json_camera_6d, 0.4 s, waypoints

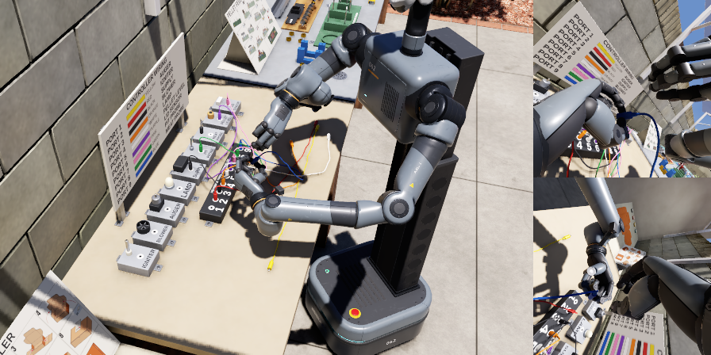R -21 -108 1699, -62 49 61, -21 64 -74, 25, tips 17 26 124, 25 67 124, 6 68 125, -13 40 67. L -41 -51 1766, 22 -67 71, 95 33 1, 0, tips 16 -34 107, 25 -55 109, 6 -45 64, -14 -43 56. Base. Camera 1361, 3 -75 -66
{"right": {"position": [-0.021, -0.108, 1.699], "rotation": [0.754, 0.585, 0.298, -0.209, 0.645, -0.735], "gripper": 0.025, "thumb": [0.017, 0.026, 0.124], "index": [0.025, 0.067, 0.124], "middle": [0.006, 0.068, 0.125], "ring": [-0.013, 0.040, 0.067]}, "left": {"position": [-0.041, -0.051, 1.766], "rotation": [0.238, -0.666, -0.707, 0.945, 0.326, 0.012], "gripper": 0.000, "thumb": [0.016, -0.034, 0.107], "index": [0.025, -0.055, 0.109], "middle": [0.006, -0.045, 0.064], "ring": [-0.014, -0.043, 0.056]}, "base": [0.000, 0.000, 0.000]}

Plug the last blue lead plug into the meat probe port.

{"right": {"position": [-0.021, -0.108, 1.700], "rotation": [0.755, 0.584, 0.298, -0.209, 0.645, -0.735], "gripper": 0.025, "thumb": [0.017, 0.026, 0.124], "index": [0.025, 0.067, 0.125], "middle": [0.006, 0.067, 0.125], "ring": [-0.013, 0.041, 0.067]}, "left": {"position": [-0.042, -0.051, 1.766], "rotation": [0.239, -0.666, -0.706, 0.945, 0.326, 0.012], "gripper": 0.000, "thumb": [0.020, -0.044, 0.103], "index": [0.024, -0.046, 0.103], "middle": [0.006, -0.045, 0.064], "ring": [-0.014, -0.043, 0.056]}, "base": [-0.009, 0.000, -0.050]}
